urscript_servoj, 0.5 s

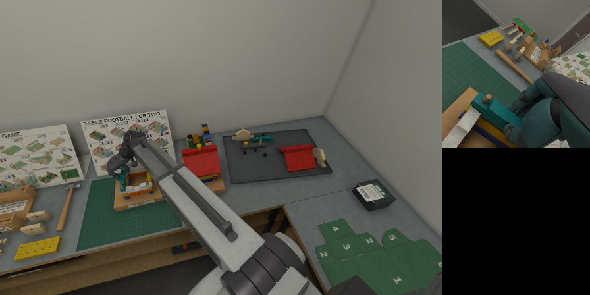R joints -5 82 190 37 -67 -76, 738 173 136, 2 2 -100, 34 94 3, 13, tips 15 33 122, 23 60 122, 5 61 122, -8 28 64, -17 31 56. Torso joints 713. Base. Head -36 46. Camera 20 125 912, 56 -40 -72, -58 -81 0
servoj([-0.0873, 1.4237, 0.190, 0.6542, -1.1781, -1.3180])
rq_move(220)
set_thumb([0.015, 0.033, 0.122])
set_index([0.023, 0.060, 0.122])
set_middle([0.005, 0.061, 0.122])
set_ring([-0.008, 0.028, 0.064])
set_little([-0.017, 0.031, 0.056])
set_torso([0.713])
set_base([0.000, 0.000, 0.0000])
set_head([-0.6216, 0.8083])

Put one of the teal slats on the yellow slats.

servoj([-0.0885, 1.4131, 0.191, 0.6568, -1.1688, -1.3252])
rq_move(254)
set_thumb([0.018, 0.053, 0.113])
set_index([0.022, 0.051, 0.120])
set_middle([0.005, 0.053, 0.119])
set_ring([-0.008, 0.029, 0.063])
set_little([-0.017, 0.031, 0.057])
set_base([0.000, 0.000, 0.0004])
set_head([-0.6199, 0.8094])
